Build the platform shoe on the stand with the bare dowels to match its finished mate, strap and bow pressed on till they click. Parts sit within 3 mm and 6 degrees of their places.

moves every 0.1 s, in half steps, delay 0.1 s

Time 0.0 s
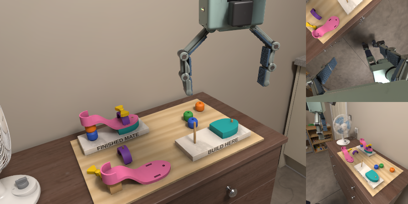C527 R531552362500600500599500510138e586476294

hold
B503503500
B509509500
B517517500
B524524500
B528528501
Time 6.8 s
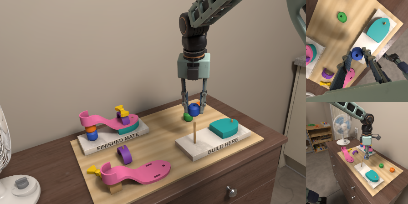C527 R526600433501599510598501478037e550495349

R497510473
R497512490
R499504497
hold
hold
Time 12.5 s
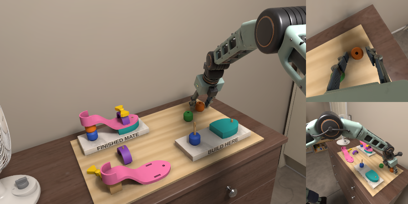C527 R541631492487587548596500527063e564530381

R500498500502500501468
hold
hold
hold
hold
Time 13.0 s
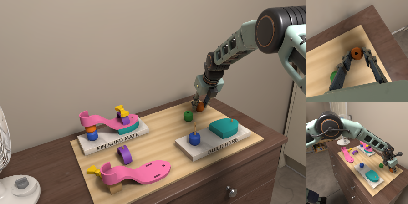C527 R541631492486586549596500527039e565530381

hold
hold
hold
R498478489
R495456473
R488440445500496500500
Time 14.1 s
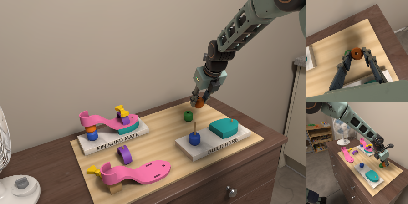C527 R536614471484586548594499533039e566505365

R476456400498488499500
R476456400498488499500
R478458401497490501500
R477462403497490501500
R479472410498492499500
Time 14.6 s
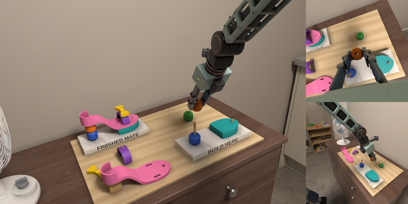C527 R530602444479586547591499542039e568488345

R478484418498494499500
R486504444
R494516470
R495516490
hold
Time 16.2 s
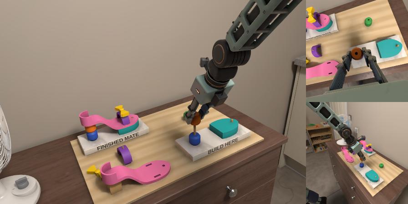C527 R526604425477586545589500546039e567483335

R500534500
R500538500
R500536500
R500526500
R500516500
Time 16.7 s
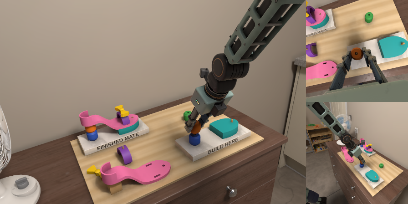C527 R526613425477586545589500546039e566486341

hold
R500502500
hold
hold
R500500500499500502518
hold
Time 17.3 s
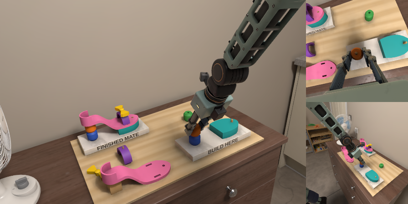C527 R526615425477586545589500546039e565487343

hold
hold
hold
hold
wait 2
R500476500
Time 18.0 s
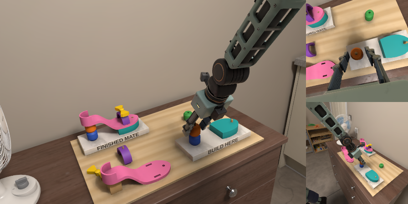C527 R526615425476586545589500546057e566487343

R498448499501496498521
R483430488502484494500
R464432477503468491500
R441462464503452484500
R421496453505440479500e482500496
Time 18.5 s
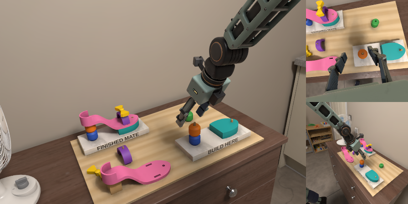C527 R520601422474587542579495560078e569483334

R414514448504436478500
R420514450500436477500
R426512452497434473500
R425512454495434473500
R426512452493438472500
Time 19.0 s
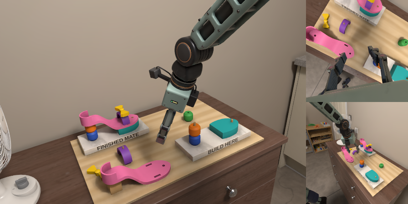C527 R498604408474593526527482595078e564485337

R424512452491438471500
R421512448489438471500
R419516448487442470500
R422522451486450474500
R434530458488462479500
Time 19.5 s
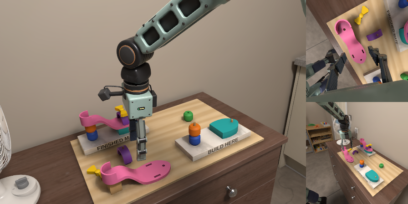C527 R477608395492600505467493594078e550495348

R463534474494480487500
R484532490
R496518499500498500500
hold
hold
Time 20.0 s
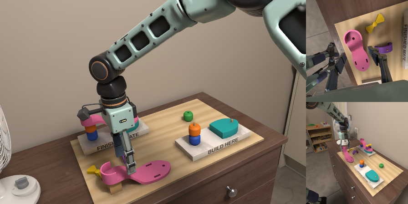C527 R469615390501600500453500588078e538504353

R500500500
R500504500
R500520500
R500536500
R498546499
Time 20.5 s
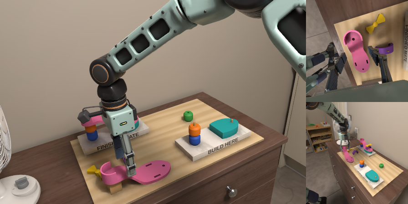C527 R469618390501600500453500589078e538505354

R498546499
R500538500
R500524500
hold
R500502500
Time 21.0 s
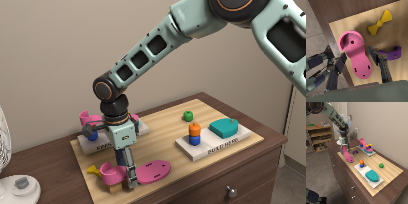C527 R469627390501600500453500589078e535510356

hold
R500500500500500500466
hold
hold
hold
hold
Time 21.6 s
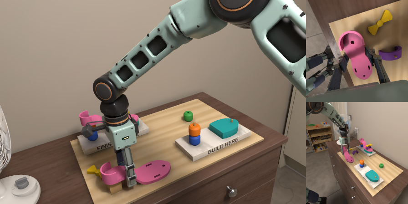C527 R469627390500600500453500589052e535510356

hold
hold
R500500500499500502493
hold
hold
hold
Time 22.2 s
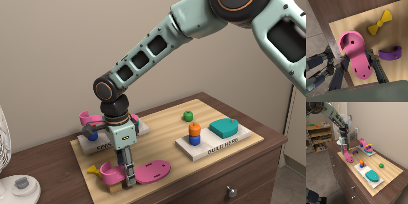C527 R469627390500600500453500588050e535510357

hold
R500476500
R500448500
R504420501500500500504
R507406505
R521402514
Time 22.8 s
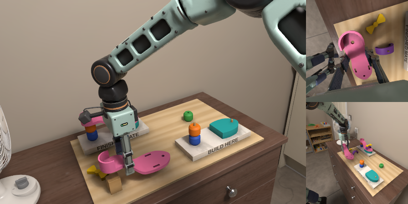C527 R470614390500600500453500588050e538505354

R536410524
R557428535
R573450545
R583472553
R586488556
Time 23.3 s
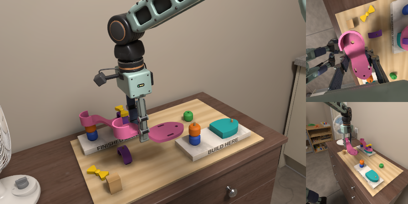C527 R484594399499600500453500588050e550496350

R586496556
R588498557
R590498557
R588498557
R588500557
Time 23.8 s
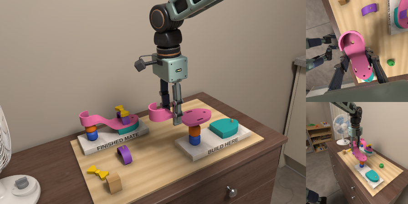C527 R508593414499600500453500588050e562494352

R589504555
R587518554
R579532552
R561550539
R540560525503500499500
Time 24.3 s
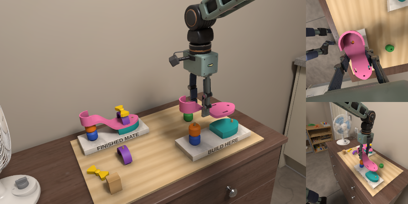C527 R531598429499600499453500588050e571496357

R519552513
R507538505
R502518501
hold
hold
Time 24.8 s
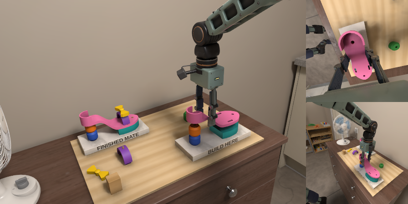C527 R535609431500600500453500588050e573500361

hold
R498500499
R498504499
R498508499498500499500
R500510500
R499510502
R500508500
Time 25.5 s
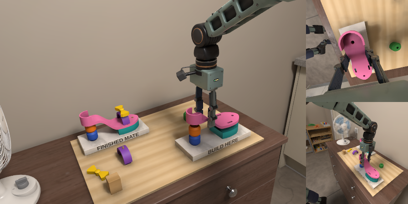C527 R535610431500600499453501588050e572501362

R500508500
R500510500
R500510500
R500508500
R500508500
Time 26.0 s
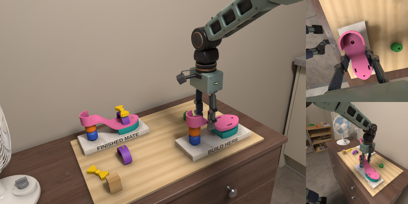C527 R535613431500600500453500588050e572502363

R500508500
hold
hold
R500500500500500500522
hold
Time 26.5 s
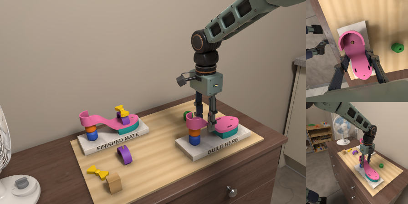C527 R535615431500600500453501588050e572503364

hold
hold
hold
hold
R500472500
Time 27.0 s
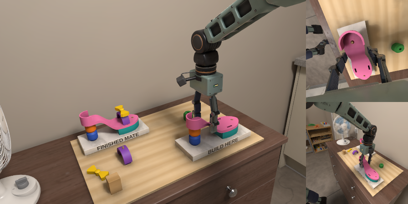C527 R535615431500600500453501588072e572503364

R498444499500502500500
R486418497500512500500
R467408492500526500480
R436426488500542500500
R412456484500554500500
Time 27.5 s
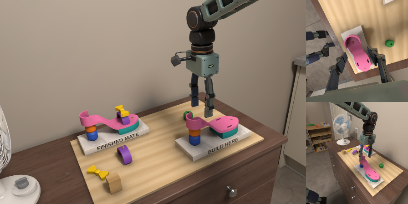C527 R530596430500600500466500594069e571498358

R398490483498564499500
R394514481498570499500
R396526482500572500500
R399528481502572501500
R399526481500572500500
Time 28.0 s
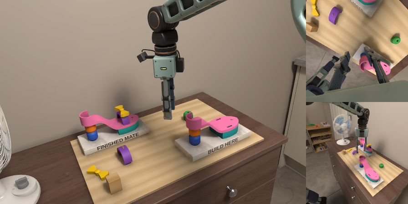C527 R502597426500600500529500596052e554501358

R396528482500572500500
R394530481502570501500
R397532480502566501500
R406536484499556502500
R420542486499542502500
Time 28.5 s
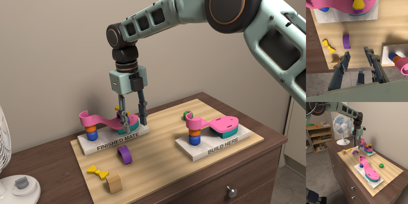C527 R474605420501600500580500560052e534512358

R446542489502524501500
R472534494502510501500
R490518499
hold
hold
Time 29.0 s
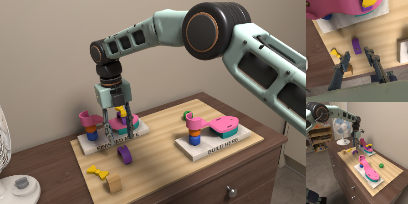C527 R464613419501600500589500545052e524522359

hold
R499518502
R499538502
R499548502
R502548501
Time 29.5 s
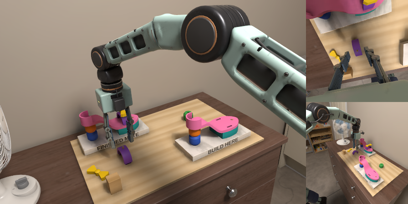C527 R463618419500600500589500546052e524524359

R500538500
R500524500
R500510500
hold
R500500500
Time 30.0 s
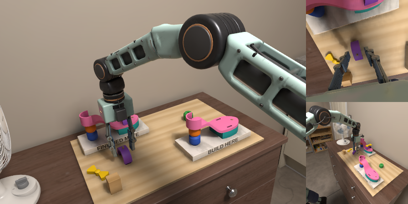C527 R464625419500600500589500546052e523527361

R500500500502500501466
hold
hold
hold
hold
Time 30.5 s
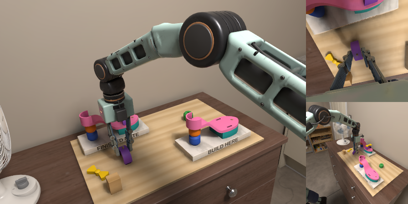C527 R464625419500600501589500546028e523526360

hold
hold
hold
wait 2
R500476500
R502448501
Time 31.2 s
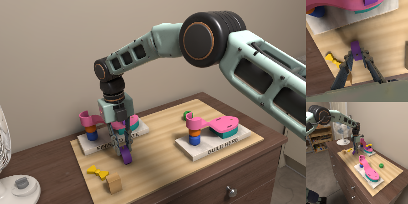C527 R464625419500600500589500546027e523526360

R509422503
R521410505
R541408510
R560418515
R578436519
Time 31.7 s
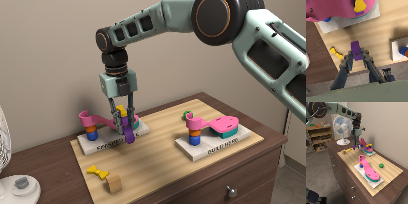C527 R470603420500600501589500546027e528516358

R587454523
R593466525
R598474524
R599478525
R599478525
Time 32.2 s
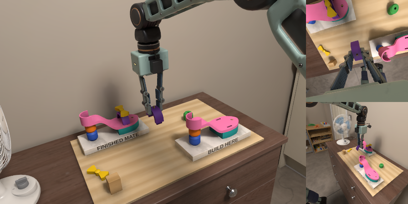C527 R495592427500600501589500546027e543504356

R599476527
R597476526
R598478524
R599478525
R599478527
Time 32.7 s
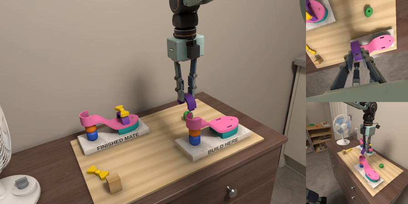C527 R522586433500600500589500546027e556497355

R599484527
R597500526501498498500
R591520524
R572554519
R548578513
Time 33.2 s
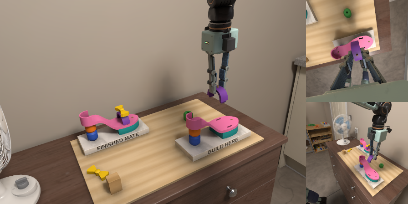C527 R548586440500600501588500547027e567496356

R527586507
R512578502
R503560499
R500538500
R498518499
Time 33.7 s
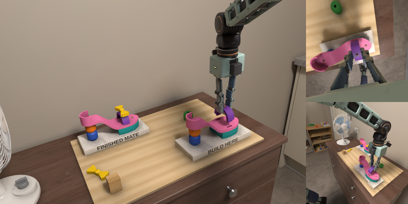C527 R554606441500600500588499547027e569501361

hold
hold
hold
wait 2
R502504501
R502510501
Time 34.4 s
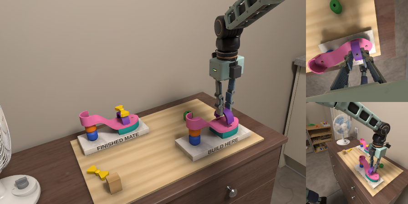C527 R553608441500600501588499547027e569501362

R500512500
R500510500
R500510500
R500510500
R500510500
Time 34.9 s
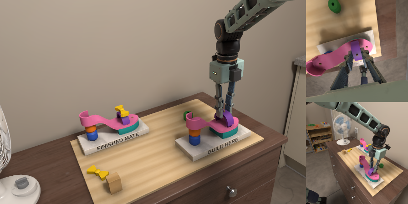C527 R554611441500600501588499547027e569502363

R500510500
R500510500
R500510500
R500514500
R500518500
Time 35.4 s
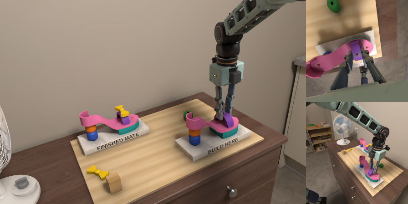C527 R554612441500600501588499547027e568503364

R500520500
R500524500
R500528500
R500532500
R499504504
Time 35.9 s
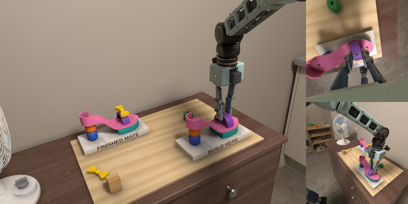C527 R554613441500600501588499547027e569503364

R499504502
hold
hold
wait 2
R500502500
R500500500500500500521
